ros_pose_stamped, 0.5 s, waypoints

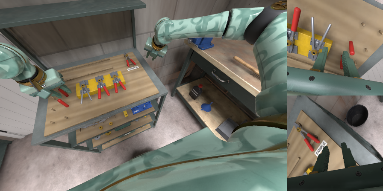R 630 -254 125, 50 3 -87, -52 -79 -33, 29. L 523 224 126, 21 -5 -98, -19 98 -9, 34. Base. Camera 156 -26 483, 52 -20 -83, -36 -93 0
right_pose: {position: {x: 0.6296, y: -0.2544, z: 0.1254}, orientation: {x: -0.916, y: 0.307, z: -0.239, w: 0.098}}
right_gripper: {position: 0.0289}
left_pose: {position: {x: 0.5225, y: 0.2241, z: 0.1258}, orientation: {x: -0.097, y: 0.990, z: -0.035, w: 0.100}}
left_gripper: {position: 0.0337}
base: {forward: 0.0000, left: 0.0000, turn_left: 0.000}

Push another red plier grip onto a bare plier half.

left_pose: {position: {x: 0.5442, y: 0.2789, z: 0.1270}, orientation: {x: -0.153, y: 0.978, z: -0.029, w: -0.136}}
base: {forward: 0.0002, left: 0.0000, turn_left: 0.000}
